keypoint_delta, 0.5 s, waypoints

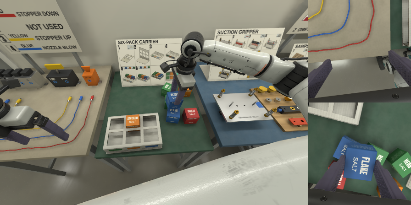R 104 423 367, -5 100 5, -19 -6 98, 61. L -397 404 149, 0 100 0, 99 0 10, 128. Base. Head -15 52. Camera 577, 0 79 62, 100 0 0

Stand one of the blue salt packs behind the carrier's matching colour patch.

R392517419478500517494496499 L500500500 B500500500
